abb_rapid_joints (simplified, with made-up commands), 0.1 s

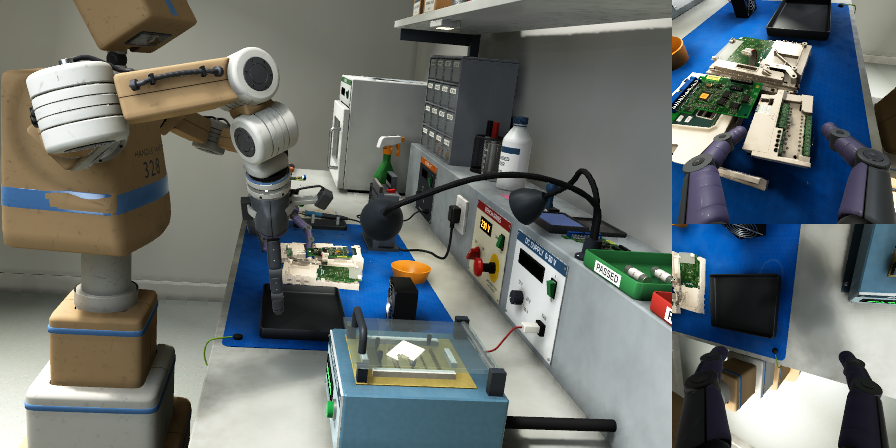R joints 137 73 -119 112 -79 30 -140, 345 -369 150, 12 38 -92, 6 -92 -38, 126, tips 0 -74 146, 0 74 147. L joints 48 62 -55 115 -50 7 147, 373 178 25, 19 -74 -64, -97 -24 0, 88, tips 0 53 146, 0 -52 146. Torso joints 463. Camera 335 -1300 469, 10 96 -25, 99 -8 8
T_ROB_R: MoveAbsJ [137.1,73.3,-118.8,112.1,-78.7,30.1,-139.8], v10, fine, tool0;
T_ROB_R: g_MoveTo 126.1;
T_ROB_R: Set_thumb [0.0,-74.4,146.1];
T_ROB_R: Set_index [0.0,73.6,146.7];
T_ROB_L: MoveAbsJ [47.6,61.9,-55.5,115.0,-50.0,7.2,146.5], v10, fine, tool0;
T_ROB_L: g_MoveTo 88.1;
T_ROB_L: Set_thumb [0.0,52.5,146.3];
T_ROB_L: Set_index [0.0,-52.1,146.5];
Set_torso [462.7];

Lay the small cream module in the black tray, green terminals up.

T_ROB_L: MoveAbsJ [46.9,61.7,-55.7,114.5,-49.4,6.8,145.6], v50, fine, tool0;
T_ROB_L: Set_thumb [0.0,52.7,146.3];
T_ROB_L: Set_index [0.0,-52.4,147.1];
